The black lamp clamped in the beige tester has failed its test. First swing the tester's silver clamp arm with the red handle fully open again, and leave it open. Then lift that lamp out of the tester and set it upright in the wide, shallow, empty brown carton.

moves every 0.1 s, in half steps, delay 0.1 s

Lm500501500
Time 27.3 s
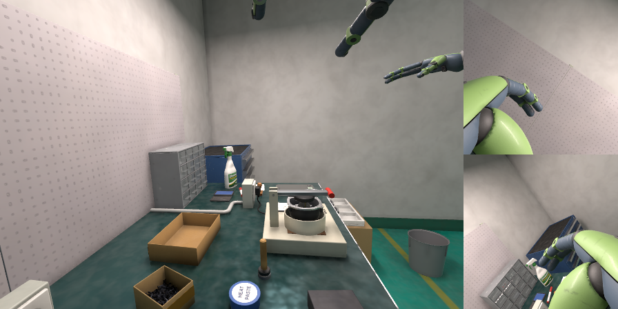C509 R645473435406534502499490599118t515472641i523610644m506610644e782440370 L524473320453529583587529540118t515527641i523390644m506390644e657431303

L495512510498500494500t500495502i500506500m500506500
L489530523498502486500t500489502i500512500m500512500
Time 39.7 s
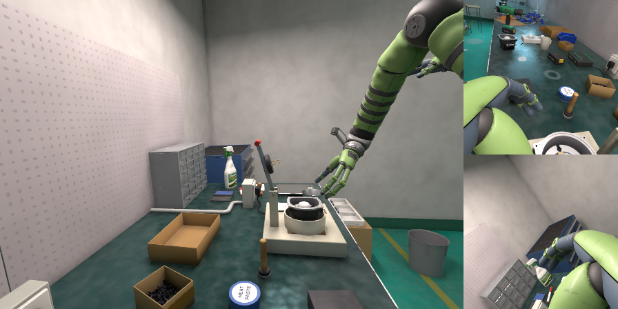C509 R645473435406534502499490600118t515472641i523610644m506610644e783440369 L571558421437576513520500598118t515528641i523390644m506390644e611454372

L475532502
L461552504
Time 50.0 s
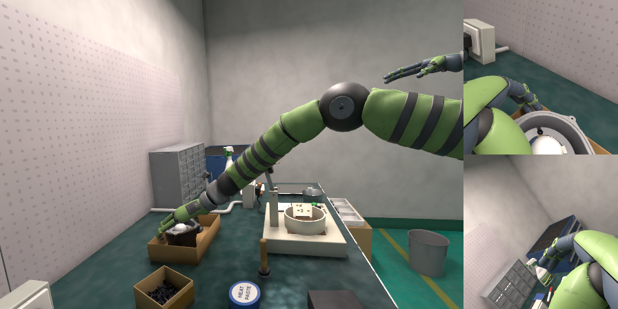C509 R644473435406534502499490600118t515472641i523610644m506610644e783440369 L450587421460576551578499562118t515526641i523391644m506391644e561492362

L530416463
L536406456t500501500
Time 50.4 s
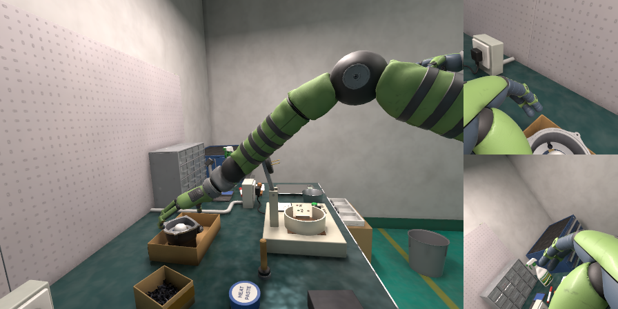C509 R644473435406534502499490599118t515472641i523610644m506610644e783440369 L455572414460576551578500562118t515526641i523391644m506391644e566476356

L534418457
L527436468
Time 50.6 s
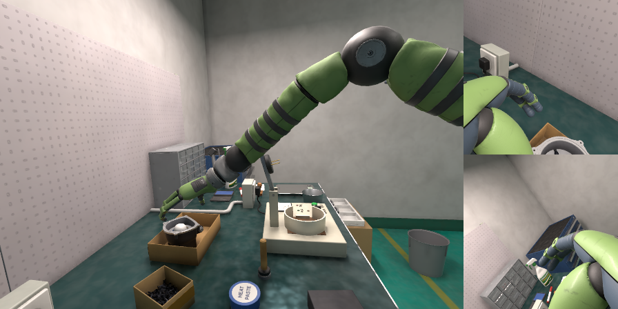C509 R644473435406534502499490599118t515472641i523610644m506610644e783440369 L459564410460576551578500562118t515527641i523391644m506391644e569469351

L520456479
L511478488
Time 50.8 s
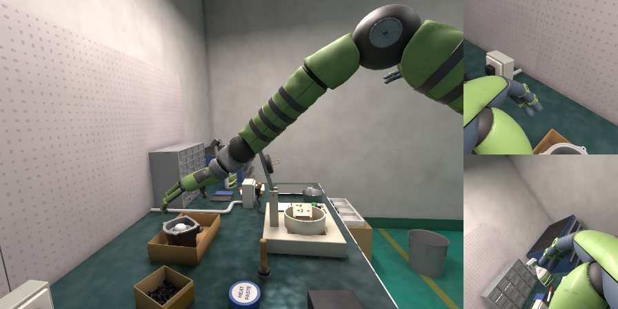C509 R644473435406534502499490599118t515472641i523610644m506610644e783440369 L461558408460576551578500562118t515527641i523391644m506391644e571465348

hold
hold
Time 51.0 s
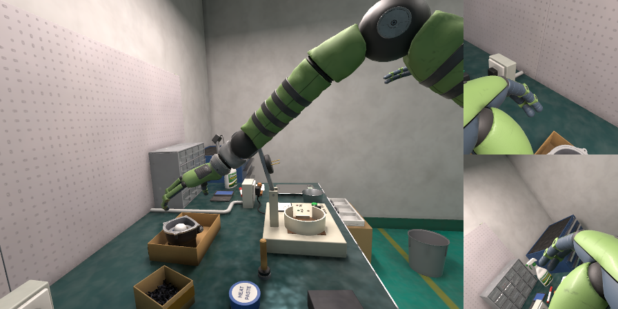C509 R644473435406534502499490599118t515472641i523610644m506610644e782440369 L462557407460576551578499562118t515527641i523391644m506391644e571464347

hold
hold
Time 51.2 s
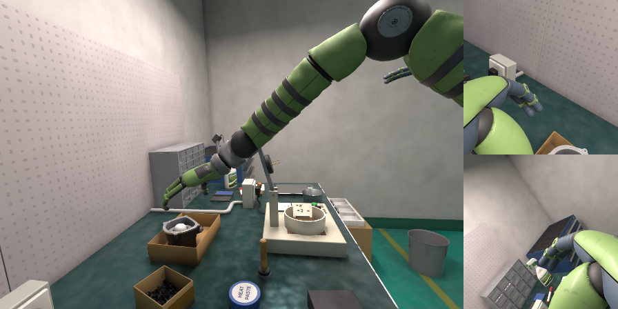C509 R644473435406534502499490600118t515472641i523610644m506610644e782440369 L462557407460576551578499562118t515527641i523391644m506391644e571464347

hold
hold
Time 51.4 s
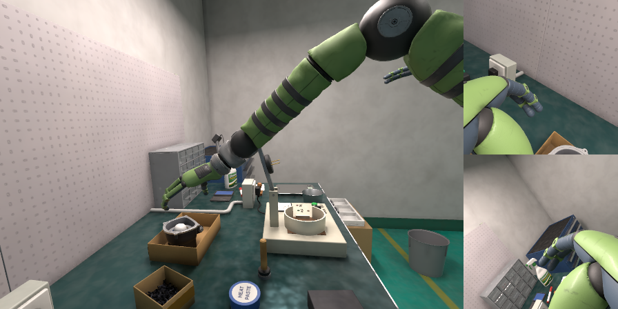C509 R644473435406534502499490599118t515472641i523610644m506610644e782440369 L462557407460576551578499562118t515527641i523391644m506391644e571465347

hold
hold
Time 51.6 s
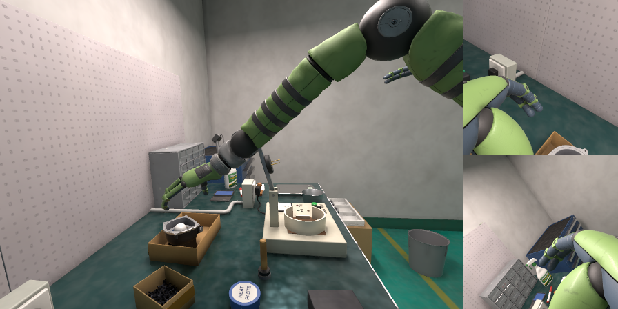C509 R644473435406534502499490599118t515472641i523610644m506610644e783440369 L462557407460576551578499562118t515527641i523391644m506391644e571465347

hold
hold
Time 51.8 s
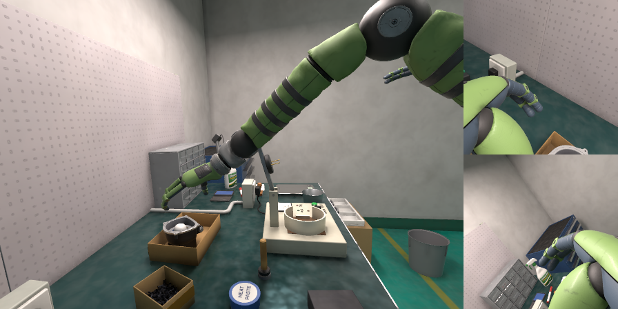C509 R644473435406534502499490599118t515472641i523610644m506610644e783440369 L462557407460576551578499562118t515527641i523391644m506391644e571465347

done
